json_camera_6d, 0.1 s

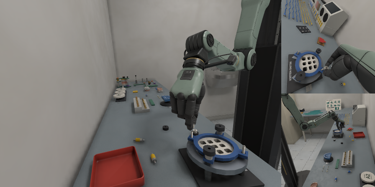R 152 88 399, 8 96 25, -64 25 -73, 2, tips 19 40 148, 22 70 150, 8 54 76, -14 50 69. Camera 317, -8 -96 -25
{"arm": {"position": [0.152, 0.088, 0.399], "rotation": [0.765, 0.101, -0.636, -0.638, 0.248, -0.729], "gripper": 0.002, "thumb": [0.019, 0.040, 0.148], "index": [0.022, 0.070, 0.150], "middle": [0.008, 0.054, 0.076], "ring": [-0.014, 0.050, 0.069]}}

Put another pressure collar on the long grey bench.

{"arm": {"position": [0.141, 0.071, 0.430], "rotation": [0.766, 0.099, -0.636, -0.638, 0.250, -0.729], "gripper": 0.000, "thumb": [0.022, 0.048, 0.146], "index": [0.023, 0.061, 0.147], "middle": [0.008, 0.054, 0.076], "ring": [-0.014, 0.050, 0.068]}}
